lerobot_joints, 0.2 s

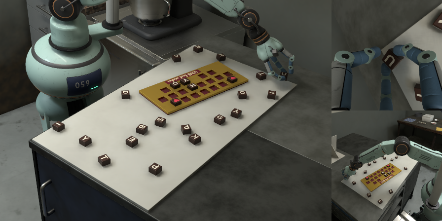R joints -47 57 61 -22 20 -154, 569 586 985, 50 41 -76, -61 -46 -65, 27, tips 0 -20 145, 20 9 146, -21 10 146. Torso joints 322. Base. Camera 1744 -713 1962, -69 46 -56, 54 84 3
{"j1.pos": -47.2, "j2.pos": 57.5, "j3.pos": 61.0, "j4.pos": -21.7, "j5.pos": 19.8, "j6.pos": -153.5, "grip.pos": 19, "thumb_x.pos": 0.0, "thumb_y.pos": -20.1, "thumb_z.pos": 145.2, "index_x.pos": 19.7, "index_y.pos": 9.5, "index_z.pos": 146.1, "middle_x.pos": -20.6, "middle_y.pos": 9.9, "middle_z.pos": 145.9, "t1.pos": 321.9, "forward.pos": 0.0, "left.pos": 0.0, "turn_left.pos": 0.0}

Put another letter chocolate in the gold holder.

{"j1.pos": -47.0, "j2.pos": 52.1, "j3.pos": 66.4, "j4.pos": -21.9, "j5.pos": 26.0, "j6.pos": -144.1, "grip.pos": 9, "thumb_x.pos": 0.0, "thumb_y.pos": -20.8, "thumb_z.pos": 145.3, "index_x.pos": 14.4, "index_y.pos": 8.4, "index_z.pos": 144.4, "middle_x.pos": -15.2, "middle_y.pos": 8.8, "middle_z.pos": 144.3, "t1.pos": 321.9, "forward.pos": 0.0, "left.pos": -0.1, "turn_left.pos": 0.0}
